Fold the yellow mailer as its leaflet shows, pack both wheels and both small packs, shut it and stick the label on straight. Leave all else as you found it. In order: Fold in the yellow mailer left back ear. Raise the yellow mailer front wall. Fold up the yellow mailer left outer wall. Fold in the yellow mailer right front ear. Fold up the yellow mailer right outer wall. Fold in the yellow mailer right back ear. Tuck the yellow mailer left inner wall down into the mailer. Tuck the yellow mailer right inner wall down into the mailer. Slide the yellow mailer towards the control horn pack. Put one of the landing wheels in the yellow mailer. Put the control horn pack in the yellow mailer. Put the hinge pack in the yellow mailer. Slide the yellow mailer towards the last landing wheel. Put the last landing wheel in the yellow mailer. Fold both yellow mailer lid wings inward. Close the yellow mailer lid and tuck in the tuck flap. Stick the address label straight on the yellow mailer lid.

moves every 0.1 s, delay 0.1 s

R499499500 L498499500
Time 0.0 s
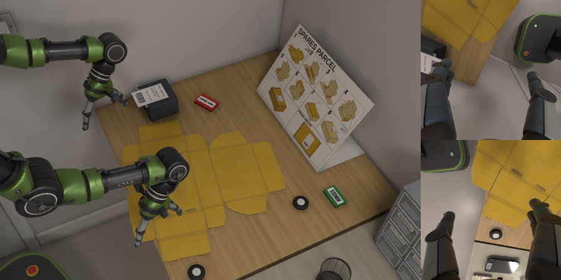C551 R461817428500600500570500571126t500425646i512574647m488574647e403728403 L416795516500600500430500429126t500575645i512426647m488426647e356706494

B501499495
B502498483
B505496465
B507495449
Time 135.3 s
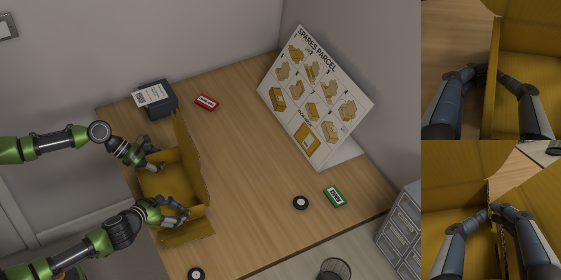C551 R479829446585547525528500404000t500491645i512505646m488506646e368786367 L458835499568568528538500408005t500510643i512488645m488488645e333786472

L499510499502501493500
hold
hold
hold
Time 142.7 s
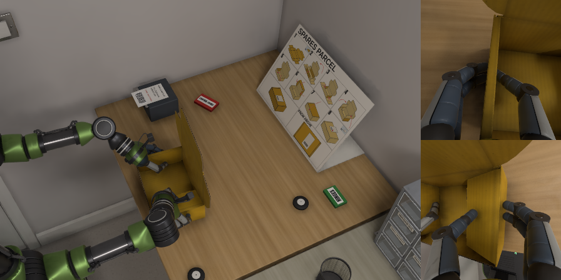C551 R476826447530586541542527413044t500467647i512528647m488528647e388784376 L460836499566571524535500406004t500510643i512489645m488488645e336786474

R502520503490510479500
R503523503492510477500t500507499m500495499
R503525503493509478500i500496499 Lm500509497
R502519502495506483500t500503500i500495499m500495499
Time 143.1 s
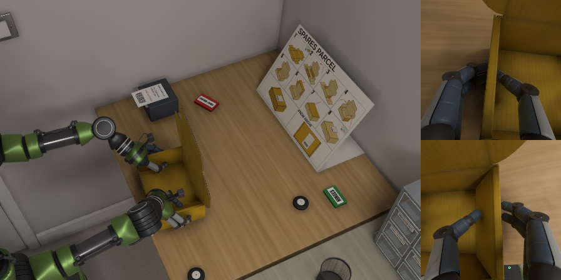C551 R477831448552581526535507407032t500476644i512525646m488525646e381786375 L460836499566571524535500406004t500510643i512488645m488488645e336785474

Rt500504500i500494499m500493499
Rt500505499m500494499
R500503500t500503499m500495499
Rt500501500i500497500m500497500
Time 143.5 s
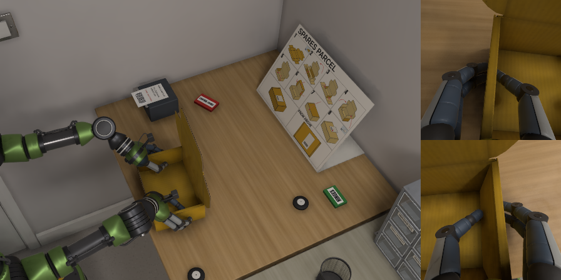C551 R478835448563575521532500405028t500478644i512523646m488523646e377786373 L460836499566571524535500406004t500510643i512488645m488488645e336785474

Rt500499500i500498500m500499500
Rt500498501i500499500
Rt500504499i500492498m500492498
R500501500t500509497i500489497m500489497
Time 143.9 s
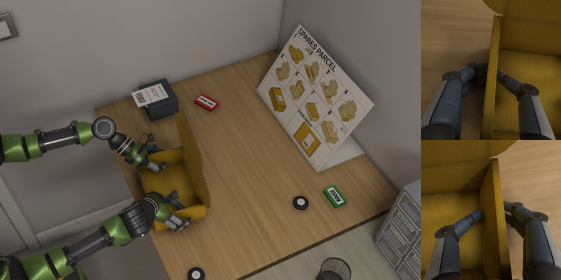C551 R478835448563575521532500405030t500477645i512524646m488524646e377786373 L460836499566571524535500406004t500510643i512489645m488488645e336786474

R500501499t500511497i500487497m500488497
R500501499t500510497i500487497m500487497
R500501499t500509497i500487496m500487496
R500501498t500511497i500486496m500487496
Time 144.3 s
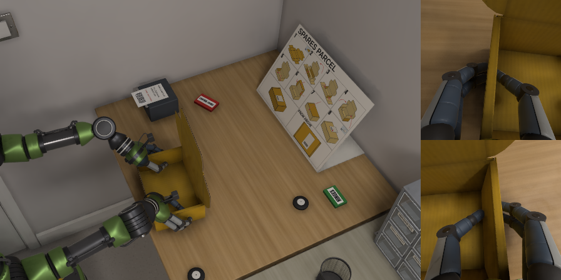C551 R478835447563575521532500405022t500481644i512520646m488520646e376786373 L460836499566571525535500406004t500510643i512488645m488488645e336786474

R500501498m500487496
R500501498t500512496i500486495m500487496
R500501498t500513495i500486495m500487495
R500501498t500515494i500485494m500485495
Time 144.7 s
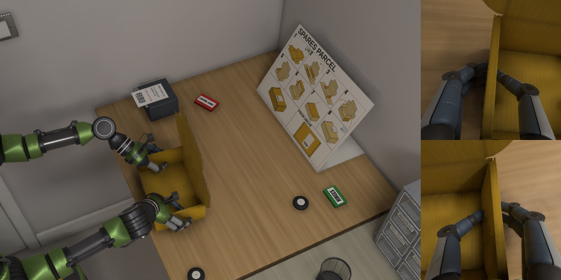C551 R478835447563575521532500405020t500481644i512519646m488519645e376786373 L460836499566571524535500406004t500510643i512489645m488488645e336785474

R500501497
R501501497t500517494i500484494m500485495
R501501496
R501501496t500519493i500484494m500485494
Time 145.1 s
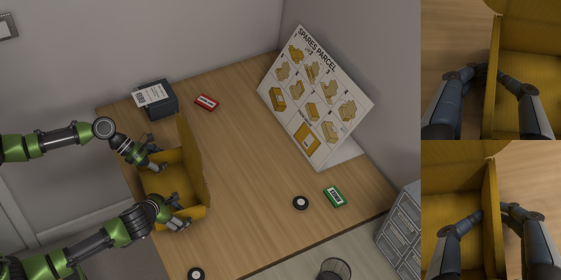C551 R479835447562575522532500405019t500481644i512517645m488517645e376786373 L460836499566571524535500406004t500510643i512489645m488488645e336785474

R501501496
R501501495t500521491i500484494m500484494
hold
Rt500522490i500483493
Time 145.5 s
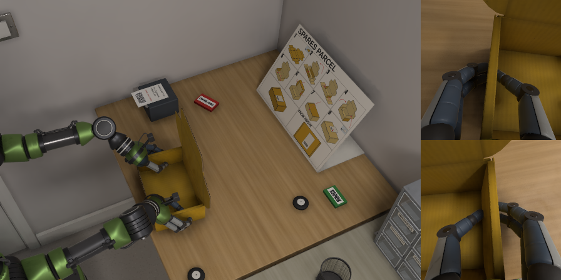C551 R479835446562575522532501405018t500481644i512516645m488516645e376786373 L460836499566571524535500406004t500510643i512489645m488489645e336785474

hold
Rt500521491i500483493m500484493
Rt500517493
Rt500512496m500487495
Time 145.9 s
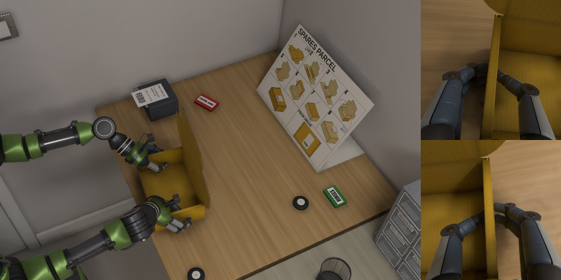C551 R479835445562575521532500405004t500490641i512511643m488511644e376786372 L460836499566571524535500406004t500510643i512489645m488488645e336786474

Rt500508498i500489496m500489496
Rt500509497
Rt500511496i500487495m500488495
Rt500514493i500485493m500486493
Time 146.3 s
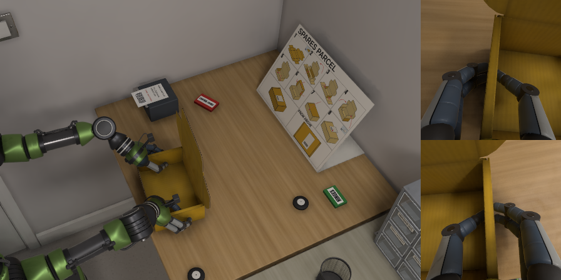C551 R479835445562575521532500405004t500490642i512511644m488511644e376786372 L460836499566571524535500406004t500510643i512489645m488488645e336785474

R500501501501501498500
R500504501502500494500t500513495i500485494m500486494
R500507501504500490500t500507498i500489496m500490496
R500509501505500487500t500505499i500490497m500491497
R500510500504500488500i500490496
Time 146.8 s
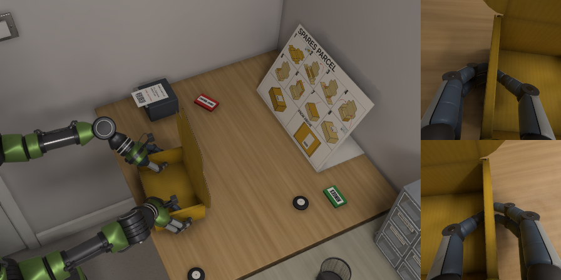C551 R479836445569569524532501405004t500489643i512511645m488511644e374786371 L460836499566571524535500406004t500510643i512489645m488488645e336785474

R500510500t500510496i500491497m500492498
Ri500492497
R500511501i500492497
hold
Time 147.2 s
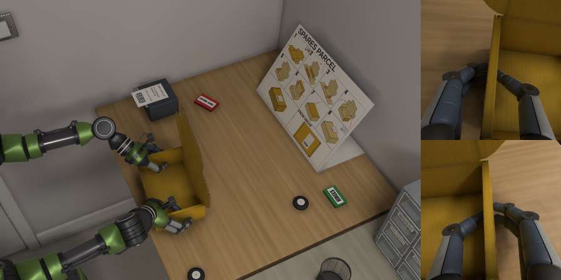C551 R479835445570568523531500405004t500489643i512511645m488511644e373786371 L460836499566571524535500406004t500510643i512489645m488488645e337785474

Rt500510496
L498505500
R499507503502497494500 L493505500500497500500
R498504506502494494500 L487504500500494500500
R498504508502491494500 L481504500500492500500
R497504509503490494500 L480504500500492500500
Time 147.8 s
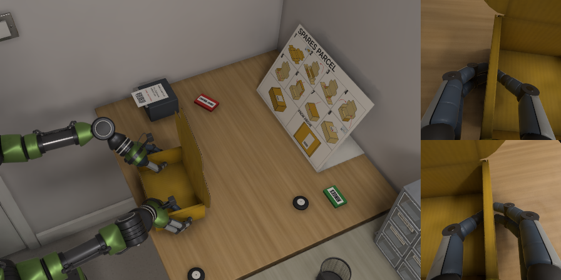C551 R479835445569568525533500406004t500489643i512511645m488511644e374786371 L459836499566571526537500407004t500511643i512489645m488489645e335786473

R498504508 L484504500500494499500
hold
R499504503502498494500
L497504500500499500500
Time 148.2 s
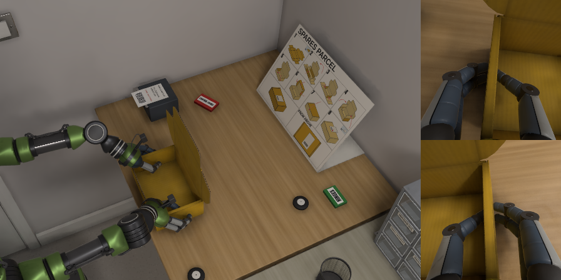C551 R479835448567567531541501409004t500489643i512511645m488511645e375786371 L454836499564571531544500410004t500510643i512489645m488489645e330786471

hold
hold
Li500506498
R499503502502500496500 L499503499
R499502501501500498500 L500501498
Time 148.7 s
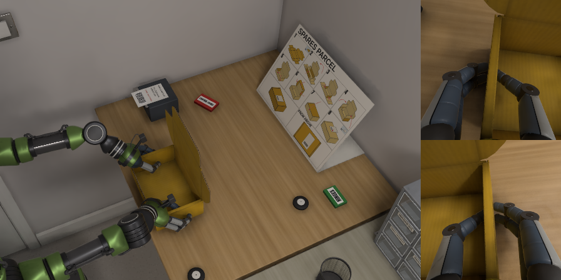C551 R479835448567567531541501409004t500489643i512511645m488511645e375786371 L454836499563571531544500410005t500510643i512489645m488489645e329786471

R499501500501500499500 L500500498
hold
hold
hold
